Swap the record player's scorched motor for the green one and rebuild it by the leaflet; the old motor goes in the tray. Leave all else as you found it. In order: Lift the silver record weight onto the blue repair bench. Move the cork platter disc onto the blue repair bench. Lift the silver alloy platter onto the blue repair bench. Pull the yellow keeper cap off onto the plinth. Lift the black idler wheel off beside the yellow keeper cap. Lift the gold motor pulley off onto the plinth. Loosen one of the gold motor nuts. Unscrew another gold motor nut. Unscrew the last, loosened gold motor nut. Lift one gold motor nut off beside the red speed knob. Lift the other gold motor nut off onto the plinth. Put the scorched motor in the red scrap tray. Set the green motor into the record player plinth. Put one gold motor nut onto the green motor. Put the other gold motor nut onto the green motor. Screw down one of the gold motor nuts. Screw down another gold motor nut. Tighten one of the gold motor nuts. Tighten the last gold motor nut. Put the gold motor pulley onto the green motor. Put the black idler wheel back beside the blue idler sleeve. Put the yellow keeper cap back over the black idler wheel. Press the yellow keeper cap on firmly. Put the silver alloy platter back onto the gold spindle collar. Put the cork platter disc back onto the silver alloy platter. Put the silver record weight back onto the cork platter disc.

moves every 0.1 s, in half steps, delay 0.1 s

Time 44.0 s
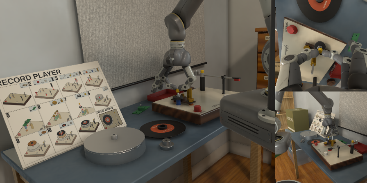C514 R536571518495600503416494553007t500482659i530595676m500512661r470595676e587441455

hold
hold
R502482501t500517489i500499500m500475484
R504462506t500516491m500478486
R515450524500496500500t500514491m500479487
R528452546501492498500t500513492m500481488
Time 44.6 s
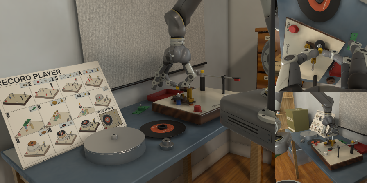C514 R537564520495600503415494552007t500482659i530594676m500512661r470595676e589440452

R539466569500488500500m500482489
R547484582500484500500t500512492
R548498585500484500500m500483490
R544506575500484500500t500512493
R529524550
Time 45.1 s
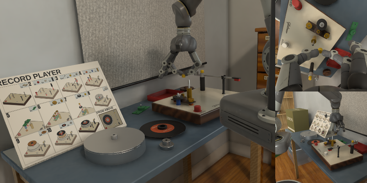C514 R548560539495600502409494541007t500482659i530594676m500512661r470595676e591443462

R515542529501496498500m500484491e506518538
R505552510
R502554501t500511493
R501554498
R500554500
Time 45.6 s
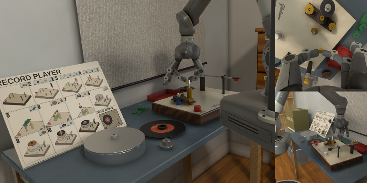C514 R551572544496600502408495538007t500482659i530594676m500512661r470595676e591448471

R500552500
R501550498
R500538500
R500524500t500508495m500488493
R500512500t500503498m500496498
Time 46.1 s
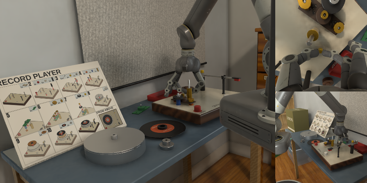C514 R551585545496600502408495538007t500482659i530594676m500512661r470595676e590452477

R500506500t500499500m500501500
R500504500500500500500t500498500m500502500
Rt500496500m500504500
Rt500495500m500505500
R498500499t500492500i500514493m500510500r500514492
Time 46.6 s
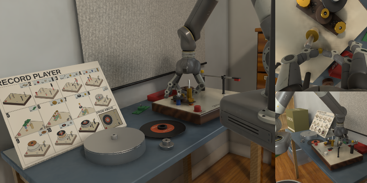C514 R551586545494600502408494538012t500479659i530595676m500515661r470595676e590452477

R498498499t500495499i500523487m500508499r500517491
R500498500t500498499i500522486m500505499r500517490
Ri500516488r500514490
R500498500r500513490
Ri500505496
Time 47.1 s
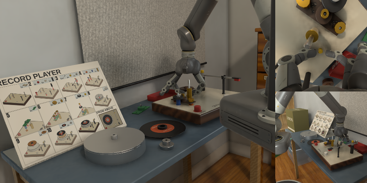C514 R551585545495600502408495538026t500474657i530620660m500523660r470616663e590452477

Ri500503498r500506495
R500496500
R500480500
R501458498
R501434498
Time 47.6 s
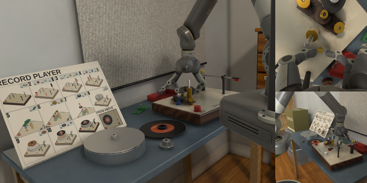C514 R551581544495600502408495538026t500475658i530623658m500523660r470624657e591450475

R499418497i500502498
R493414489
R486420474m500499499
R470442447500504500500t500503499i500501499m500495498r500498502
R456468425500510500500t500501500i500502498m500499500r500501500
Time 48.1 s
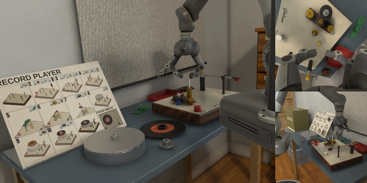C514 R549561540495600503408494539025t500475658i530623659m500523660r470624657e592442460

R451496417498512499500t500503499i500500499m500495498r500498502
R454520420498510499500t500500501i500503497m500501501r500501499
R464538439498506499500i500505496
R477546458i500503497
R488548479i500503497
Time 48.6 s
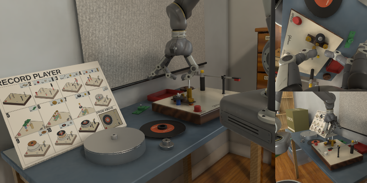C514 R537564520496600503411495546022t500476658i530623658m500521660r470624657e589440453

R495544490
R499526497
hold
hold
hold
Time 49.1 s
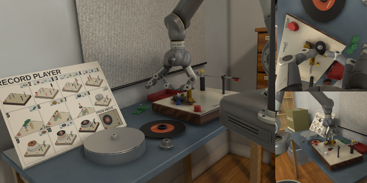C514 R536572518496600502411495546022t500476658i530624657m500521660r470625657e588441456

hold
hold
R501512498
R499524497
R499528497
R498524499t500505500m500496500
